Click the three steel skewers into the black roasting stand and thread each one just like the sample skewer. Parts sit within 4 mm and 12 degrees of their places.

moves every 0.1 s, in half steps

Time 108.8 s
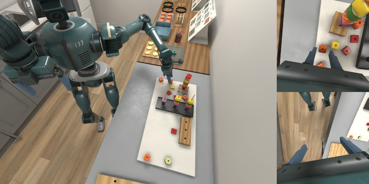C555 R427595318500600501598500518110e359553347 L560687411530595490466501406041e512618483

hold
hold
hold
L503516499501498503500e512490492
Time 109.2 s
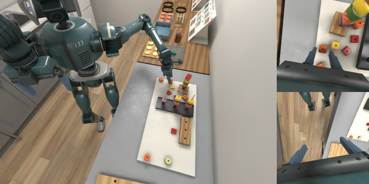C555 R427595319500600501598500518110e359553347 L560687411530595490467501406041e512618483

L504532500501494503500e522480486
L503534499
L500524500
L500512500
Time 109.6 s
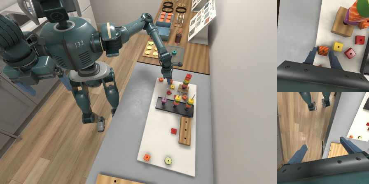C555 R427595319500600501598500518110e359553347 L561693411529595492469501405041e515616481

hold
hold
L500500500500500500483
hold
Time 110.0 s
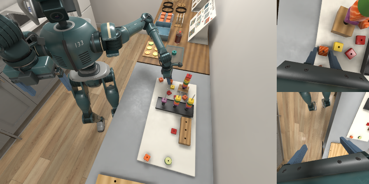C555 R427595319500600501598500518110e359553347 L561693411529595491469501405038e515616480

hold
hold
L500498500
L500488500
L500472500500500500496
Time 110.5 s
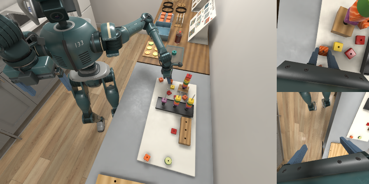C555 R427595319500600501598500518110e359553347 L561693411529595491469501405028e515616481

L500442500
L498414495e490482508
L489400480e500482500
L479402460500498500500e517490488
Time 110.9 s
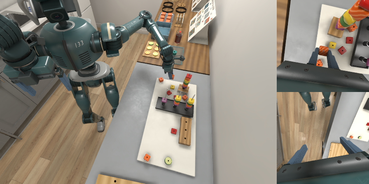C555 R427595319500600501598500518110e359553347 L560677410529595491469501405028e513612482

L470412440
L464422424500498500500
L459430416
L456436412500498500500
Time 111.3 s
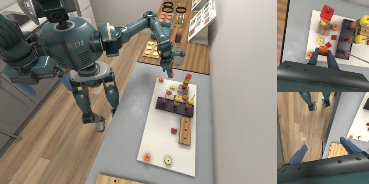C555 R427595319500600501598500518110e359553347 L553660395530595492470501404028e523610474

L457440410e570502413
L455444410500498500500e571506400
L455448410
L456458412
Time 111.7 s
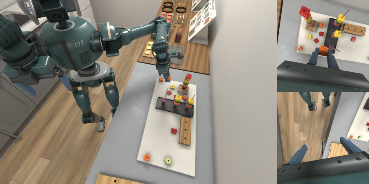C555 R427595319500600501598500518110e359552347 L545649379530595492472501404028e537610454

L465476427
L475494449
L487502475
L495502491
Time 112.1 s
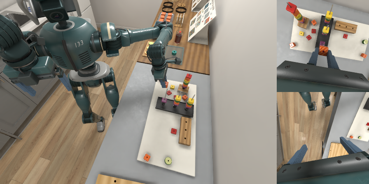C555 R427595318500600501598500518110e359552347 L538645365530595492472501404028e543609440

hold
hold
L515502496
L526504492500498500500
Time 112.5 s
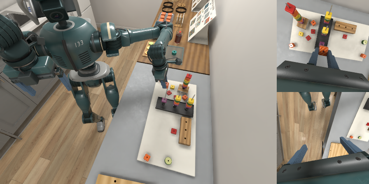C555 R427595319500600501598500518110e359552347 L540645364530595492472501404028e543609440

L522508495
L512512497500500500500
L504516500
L502520501
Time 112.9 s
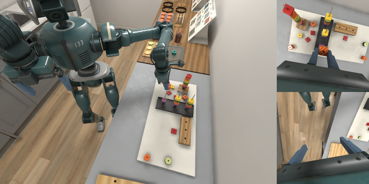C555 R427595319500600501598500518110e359552347 L542648364530595493472501404028e543609440

L500526500
L500534500
L500552500
L500566500
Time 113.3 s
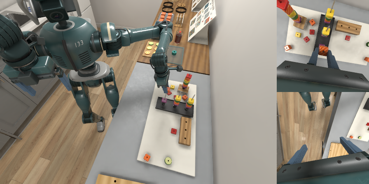C555 R427595319500600501598500518110e359552347 L542657364530595493472501404028e542609441

L500574500
L500576500
L500578500
L499572502
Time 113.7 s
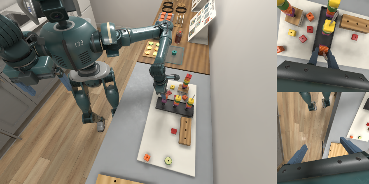C555 R427595319500600501598500518110e359552347 L542673364530595493472501404028e542608441

L499550502
L500524500500500500518
L500508500
hold
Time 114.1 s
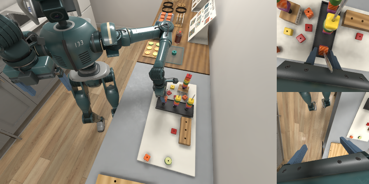C555 R427595319500600501598500518110e359552347 L542678364530595492472501404042e543608440

hold
hold
hold
L479480504
L457462507e500506504
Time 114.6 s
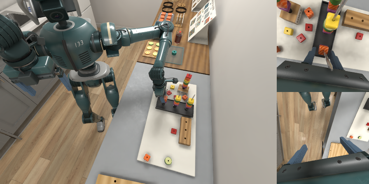C555 R427595319500600501598500518110e359552347 L541677364530595493472501404046e543608440

L446456489
L447462461500504500500
L464480424500510500500
L483498400498518499500
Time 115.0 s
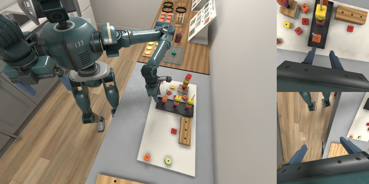C555 R427595319500600501598500518110e359553347 L532669359530595491470501405046e545611431

L495510388499522497500
L503514387499524497503
L507516387497526497500e494510412
L509518388497526497500e489504416
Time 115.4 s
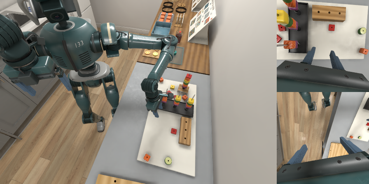C555 R427595319500600501598500518110e359553347 L531672334529595486454501411049e545614410

L509518388497526497500
L511520389497526497500
L513522388495526496500
L513522388495526496500
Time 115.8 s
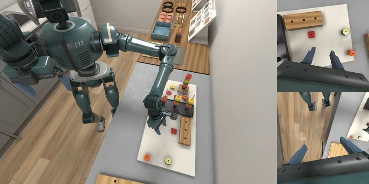C555 R427595319500600501598500518110e359553347 L533676310528594479438501421049e541616393

L513522388496524498500
L516526391496520498500
L520530397
L524534408
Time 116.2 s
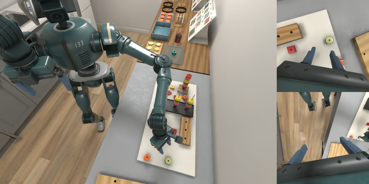C555 R427595319500600501598500518110e359553347 L536681290526593475429501430049e532620376

L526532433498502499500
L524530461
L519516482
L510506493
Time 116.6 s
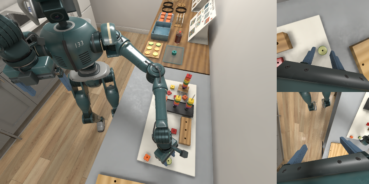C555 R427595319500600501598500518110e359553347 L541687278525593474428500431049e523623366

hold
hold
L499524502499500497500
L497544501
